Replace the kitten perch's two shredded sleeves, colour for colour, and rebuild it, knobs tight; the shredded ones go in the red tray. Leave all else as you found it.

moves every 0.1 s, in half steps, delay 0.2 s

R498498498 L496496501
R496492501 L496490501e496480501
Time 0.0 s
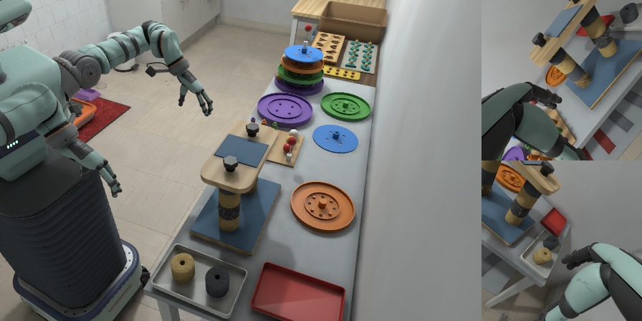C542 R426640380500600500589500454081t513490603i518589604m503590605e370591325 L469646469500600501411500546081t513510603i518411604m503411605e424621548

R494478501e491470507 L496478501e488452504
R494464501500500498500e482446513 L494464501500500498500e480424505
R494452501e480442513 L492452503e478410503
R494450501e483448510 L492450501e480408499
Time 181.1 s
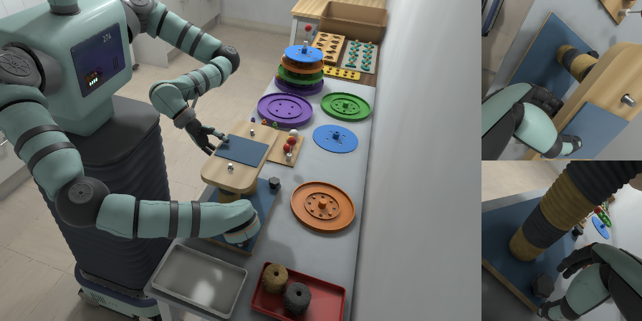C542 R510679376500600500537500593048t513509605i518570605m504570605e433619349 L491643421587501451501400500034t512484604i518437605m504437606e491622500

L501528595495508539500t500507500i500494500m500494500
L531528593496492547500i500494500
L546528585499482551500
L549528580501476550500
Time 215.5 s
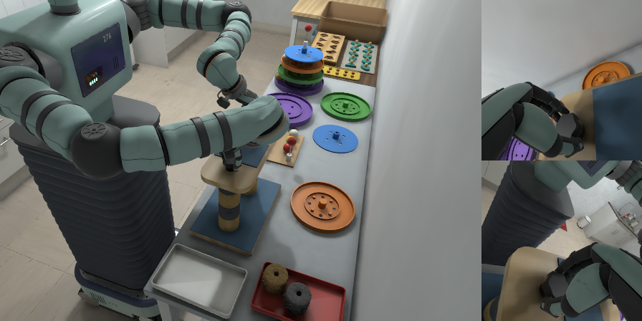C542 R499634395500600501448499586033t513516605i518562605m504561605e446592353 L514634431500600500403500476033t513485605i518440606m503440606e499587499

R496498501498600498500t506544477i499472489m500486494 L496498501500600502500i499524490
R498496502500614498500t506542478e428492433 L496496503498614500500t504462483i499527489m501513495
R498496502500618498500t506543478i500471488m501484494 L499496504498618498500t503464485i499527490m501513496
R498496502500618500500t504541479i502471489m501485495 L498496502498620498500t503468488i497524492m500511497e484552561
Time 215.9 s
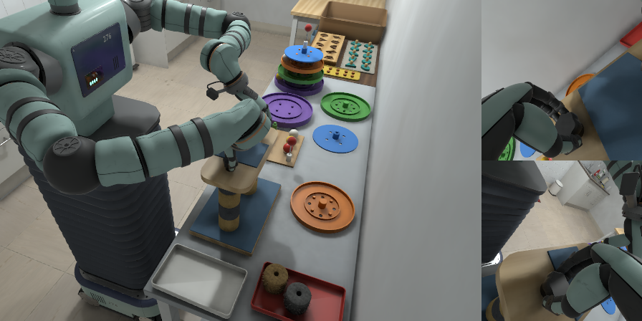C542 R499635395500600499509501600028t514519604i514561605m503559604e434592341 L513634431499600501407499537028t513481604i520441605m503441604e498602513

R500496502502616498500t502537483i503474491m501487496 L500496502498616500500t505475492i491516495m500508498
R498496502502612498500t500530488i501480494m501490497 L500496502498612500500t508482496i491511497m500506499
R496498503502608500500t501523493i498485496m501493498 L503496504498608500500t505488497i496510497m501504499
R498498502500608500500t502515497i498490498m501495499 L500496502500610500500t502491498i497508498m501502499e501510464
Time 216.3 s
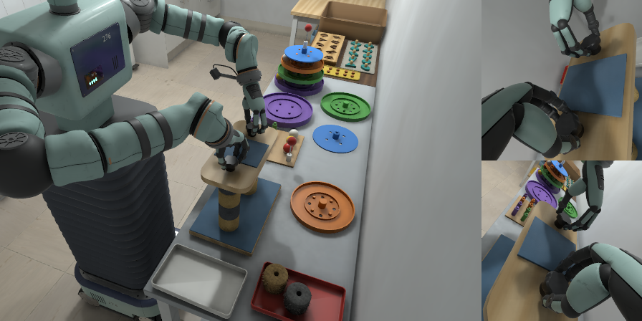C542 R499635395500600499582500557028t511519604i520560605m503560605e425582335 L513634431500600501469499595028t514482604i520441606m503441605e495610522

R498498502498612500500t503508498i499494499m501496499 L500498502500612500500t499495499i498507498m501501499
R498498502498616500500t504506499i498495499m501497499 L498496502500616500500t497495499m501502499
R498498502498616500500t503505499i499496499 L498496502500618500500t497494499i499509498
R500496502498618500500t500502500i500498500m500499500 L498496502500618500500t499497500i500503500m500502500
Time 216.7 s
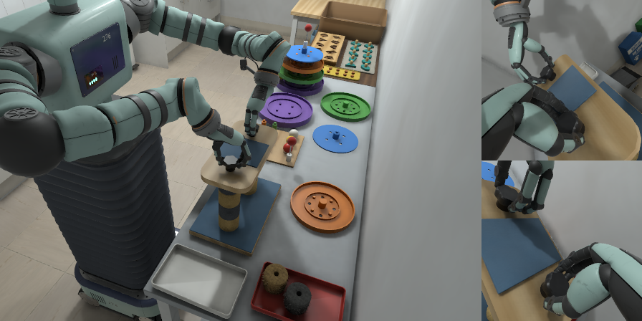C542 R499635395499600501597501477030t511518604i519561605m503561605e433575341 L513634431500600500550500586030t517482604i518439606m503440605e496609512

R498496502496614501500t498500500i501500500m499500500 L498496502500612500500t501500500i500499500m499500500
R498496502496574501500t499500500i500501500m500501500 L500496502500574500500t500501500i500499500m499499500
R498496502496522501500t500499500i500502500m500502500 L498496500502524498500t500502500i500498500m500498500
R496496501498460500500t500498500i500502500m500503500 L496496501504462497500t499503500i500499500m500498500
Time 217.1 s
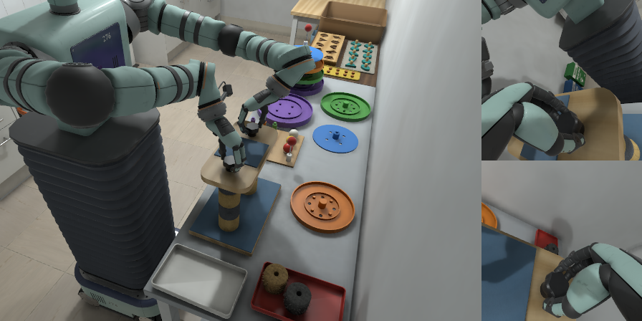C542 R499635396500600501558501418032t510517604i520562605m503562605e444567355 L513634431499600499595501532032t518483605i518438606m502439605e497602496

R496496501498410500500t501495500i500505500m500505500 L496496503502410500500t499505500i500495500m500495500
R496496501498388500500t501493500i499506500m500507500 L496496503500386500500t498505500m501495500
R498496500500382500500t502495500i499504500m500504500 L498496502500382500500t497504500e494544592
R498498500500380500500t502498500i499501500m500501500 L498496500498382500500t497502500
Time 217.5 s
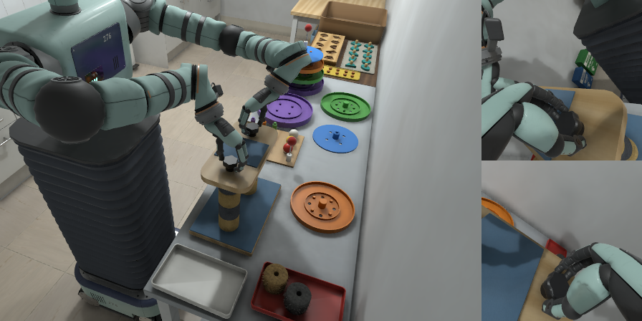C542 R499635396499600500585501447039t510514604i519566605m503566605e441570350 L513634431500600501576499565039t517486605i518434606m502435605e497604501

R498498498500380498500 L498498500498382500500t497501500i500500499
R500496498502384498500 L498498500498386500500t498500500
R502496498502390500500 L498498500498392500500e499488522
R502496498502390500500 L498496502500390500500
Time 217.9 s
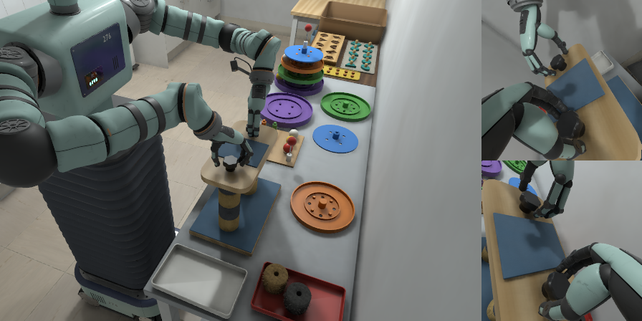C542 R498635396499600499594501533045t512510604i518568605m503568605e427580336 L513634431500600501496499600044t514489605i518432605m503433605e496610520

R502496500502386500500 L498498502500386500500
R500498502502382500500 L498498500498384500500
R499498504502382500500t500502500i500499500m501499500 L500496500498382500500t500499500i499501500m500501500
R497498505502382500500t500506500i500495500m501495500 L500496500500380500500t500495500i499505500m500505500
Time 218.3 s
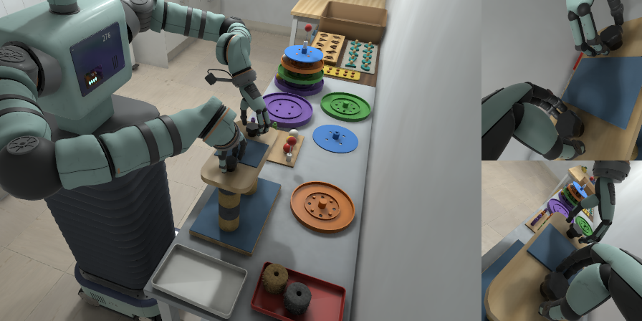C542 R499635395500600499527501596045t512510604i518568605m503568605e431590339 L513635431499600500416499555044t513489605i518432605m503433605e498603517

R496496503500382500500 L498496500502382500500
R498496502498416498500i500495500m500495500 L498494502502418498500t500495500i500505500m500505500
R498496502498464498500t500504500i500495500m500495500 L499492504502464498500t500496500i500504500m500505500
Rt500504500i500495500m500495500 Lt500501500i500504500m500504500
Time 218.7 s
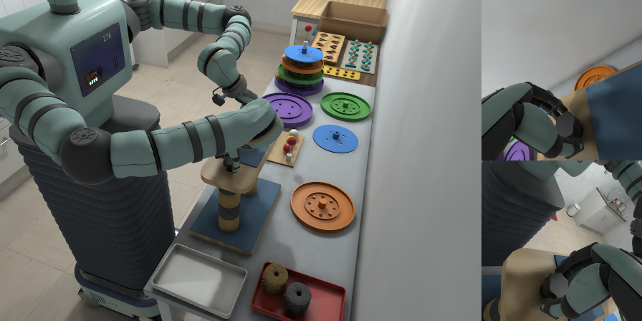C542 R499635395500600502455499589036t512515604i518564605m504564605e443592350 L514635430500600499401500484036t513486605i517436605m503437605e499591503

Rt500501500i499500500 Li500504501m500503500
R498496502498502500500t501512497i499492498m500497499 L498498500500502502500t501491498i500504499m500502499
R498496500498536500500t503528491i499482495m500493497 L496498499500536502500t502474493i500514496m500507497e502548528
R496498501498584500500 L496498501500584502500t504463486i500521492m500511495
